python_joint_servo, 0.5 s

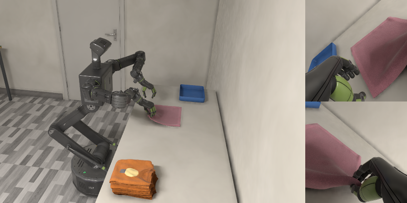R joints 103 39 -112 132 38 -80 104, 451 -107 840, 21 0 -98, 98 1 21, 3, tips 15 41 123, 21 59 125, 4 59 125, -12 54 122, -27 56 110. L joints 103 47 -102 139 53 -84 96, 402 130 865, 7 -1 -100, -100 0 -7, 43, tips 15 -18 124, 21 -76 125, 4 -76 125, -12 -76 122, -28 -78 109. Torso joints 285. Base. Camera 655 -1739 1827, -10 88 -47, 99 14 4
right.servo_j([1.797, 0.676, -1.950, 2.304, 0.665, -1.400, 1.808])
right.gripper.move(0.003)
right.move_thumb(0.015, 0.041, 0.123)
right.move_index(0.021, 0.059, 0.125)
right.move_middle(0.004, 0.059, 0.125)
right.move_ring(-0.012, 0.054, 0.122)
right.move_little(-0.027, 0.056, 0.110)
left.servo_j([1.802, 0.815, -1.778, 2.424, 0.922, -1.469, 1.683])
left.gripper.move(0.043)
left.move_thumb(0.015, -0.018, 0.124)
left.move_index(0.021, -0.076, 0.125)
left.move_middle(0.004, -0.076, 0.125)
left.move_ring(-0.012, -0.076, 0.122)
left.move_little(-0.028, -0.078, 0.109)
torso.move(0.285)
base.move(0.000, 0.000, 0.000)

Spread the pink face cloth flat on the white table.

right.servo_j([1.787, 0.680, -1.951, 2.366, 0.631, -1.453, 1.847])
right.gripper.move(0.017)
right.move_thumb(0.016, 0.031, 0.124)
right.move_index(0.021, 0.065, 0.125)
right.move_middle(0.004, 0.065, 0.125)
right.move_ring(-0.012, 0.062, 0.121)
right.move_little(-0.027, 0.065, 0.109)
left.move_index(0.021, -0.075, 0.125)
left.move_ring(-0.012, -0.077, 0.122)
